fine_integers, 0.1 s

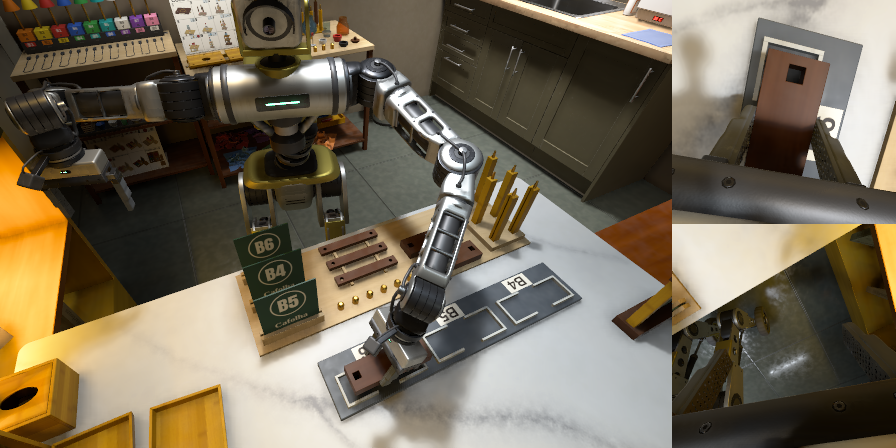R 250 -400 1032, 0 0 -100, 0 -100 0, 110. L 575 126 810, 8 -31 -95, -97 -26 1, 54. Base. Camera 854 4 1512, -70 10 -71, 16 99 -1
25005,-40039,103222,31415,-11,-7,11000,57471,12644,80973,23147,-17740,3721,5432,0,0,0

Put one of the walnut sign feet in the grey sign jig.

24985,-39997,103249,31419,-11,-3,11000,56652,11460,80974,23200,-17771,3778,4431,-12,2,0
